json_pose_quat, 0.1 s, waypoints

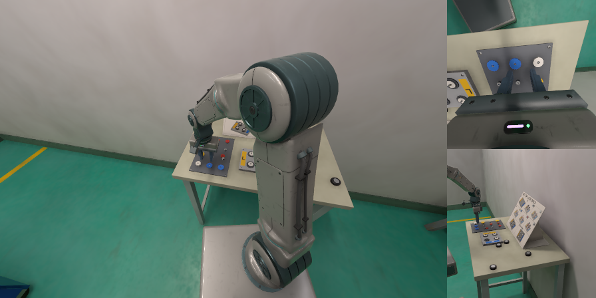R 429 206 53, 0 -1 -100, 24 97 -1, 36. Base. Camera 2 147 582, 67 -3 -74, -4 -100 0
{"arm": {"position": [0.429, 0.206, 0.053], "rotation": [0.001, 0.119, 0.993, -0.003], "gripper": 0.036}, "base": [0.000, 0.000, 0.000]}

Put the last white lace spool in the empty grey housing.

{"arm": {"position": [0.425, 0.246, 0.043], "rotation": [0.001, 0.124, 0.992, 0.000]}, "base": [0.000, 0.000, -0.001]}
